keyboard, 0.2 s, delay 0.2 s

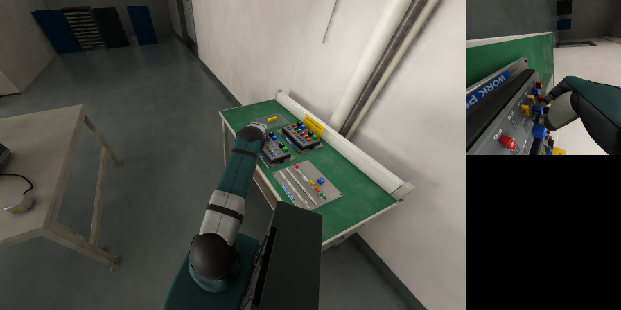R 225 749 874, 63 72 30, -39 -5 92, 6, tips 15 32 124, 15 62 125, 7 44 69. Base. Head -68 46. Camera 1618, 0 72 69, 100 0 0

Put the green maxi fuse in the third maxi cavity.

> a3 r17 s10 z4 index 0 -1 0 middle 0 0 1
